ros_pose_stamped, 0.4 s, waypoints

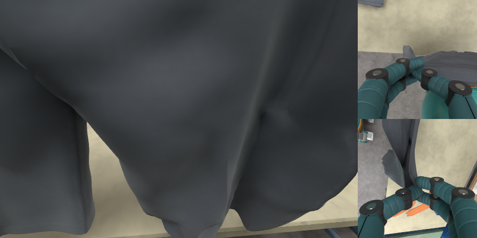R 310 -91 535, 30 1 -95, 92 27 29, 0, tips 0 -2 141, 12 5 144, -12 5 144. L 311 240 538, 28 1 -96, 0 -100 -1, 0, tips 0 1 142, 12 1 143, -12 -5 146. Base. Head -4 27. Camera 200 -6 272, 89 -6 -45, -7 -100 0
right_pose: {position: {x: 0.3103, y: -0.0908, z: 0.5354}, orientation: {x: 0.597, y: 0.788, z: 0.094, w: 0.117}}
right_gripper: {position: 0.0000}
right_thumb: {thumb_x: 0.0000, thumb_y: -0.0024, thumb_z: 0.1411}
right_index: {index_x: 0.0115, index_y: 0.0049, index_z: 0.1440}
right_middle: {middle_x: -0.0115, middle_y: 0.0048, middle_z: 0.1444}
left_pose: {position: {x: 0.3106, y: 0.2397, z: 0.5381}, orientation: {x: -0.990, y: 0.001, z: -0.142, w: 0.003}}
left_gripper: {position: 0.0000}
left_thumb: {thumb_x: 0.0000, thumb_y: 0.0010, thumb_z: 0.1424}
left_index: {index_x: 0.0115, index_y: 0.0010, index_z: 0.1434}
left_middle: {middle_x: -0.0115, middle_y: -0.0047, middle_z: 0.1463}
base: {forward: 0.0000, left: 0.0000, turn_left: 0.000}
head: {pan: -0.070, tilt: 0.471}

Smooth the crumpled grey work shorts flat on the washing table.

right_pose: {position: {x: 0.2862, y: -0.0896, z: 0.5295}, orientation: {x: 0.599, y: 0.790, z: 0.082, w: 0.099}}
right_thumb: {thumb_x: 0.0000, thumb_y: 0.0169, thumb_z: 0.1284}
right_index: {index_x: 0.0115, index_y: -0.0126, index_z: 0.1347}
right_middle: {middle_x: -0.0115, middle_y: -0.0130, middle_z: 0.1347}
left_pose: {position: {x: 0.2871, y: 0.2409, z: 0.5326}, orientation: {x: -0.993, y: 0.001, z: -0.114, w: 0.005}}
left_thumb: {thumb_x: 0.0000, thumb_y: -0.0220, thumb_z: 0.1264}
left_index: {index_x: 0.0115, index_y: 0.0159, index_z: 0.1348}
left_middle: {middle_x: -0.0115, middle_y: 0.0187, middle_z: 0.1324}
base: {forward: 0.0001, left: 0.0000, turn_left: 0.000}
